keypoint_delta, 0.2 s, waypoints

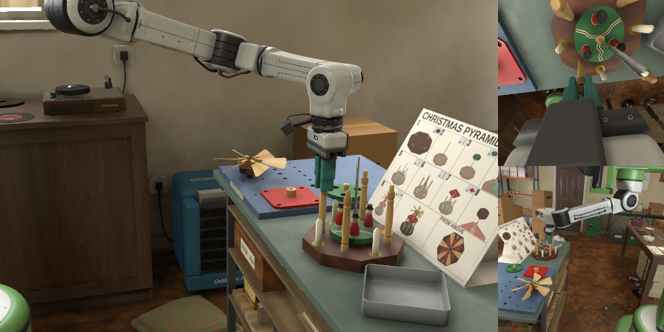R 168 426 1235, 0 100 0, 33 0 -94, 16. Base. Camera 571, 0 30 95, 100 -1 0

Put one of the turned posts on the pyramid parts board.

R500500501505499485495499513 B500500500
